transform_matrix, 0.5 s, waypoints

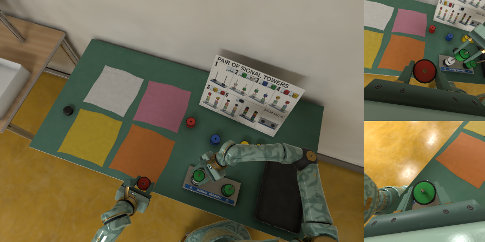R 453 58 978, -15 64 -75, 97 23 1, 49. L 478 264 1075, 51 -43 -75, -65 -76 0, 49. Base. Camera 342 155 2005, 34 -10 -94, -28 -96 0
right matrix: -0.182 0.972 -0.146 0.453 0.731 0.233 0.641 0.058 0.657 0.010 -0.753 0.978; gripper: 0.049
left matrix: 0.570 -0.648 0.506 0.478 -0.482 -0.762 -0.433 0.264 0.666 0.003 -0.746 1.075; gripper: 0.049
base: 0.000 0.000 0.000

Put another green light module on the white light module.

right matrix: -0.182 0.973 -0.146 0.453 0.733 0.233 0.639 0.058 0.656 0.010 -0.755 0.928; gripper: 0.044
left matrix: 0.569 -0.648 0.506 0.479 -0.482 -0.762 -0.433 0.263 0.666 0.003 -0.746 1.074; gripper: 0.044
